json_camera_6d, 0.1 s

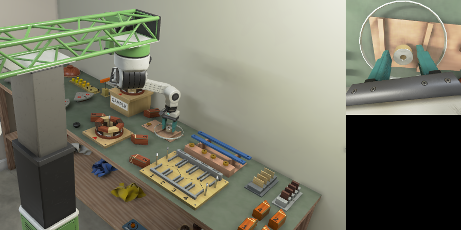R -24 78 2127, -10 87 48, -89 -29 34, 54. Base. Camera 1126, 10 -87 -48
{"arm": {"position": [-0.024, 0.078, 2.127], "rotation": [-0.438, 0.393, -0.809, -0.894, -0.288, 0.344], "gripper": 0.054}, "base": [0.000, 0.000, 0.000]}

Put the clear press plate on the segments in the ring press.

{"arm": {"position": [-0.024, 0.078, 2.127], "rotation": [-0.438, 0.392, -0.809, -0.894, -0.288, 0.344], "gripper": 0.030}, "base": [0.000, 0.000, 0.000]}
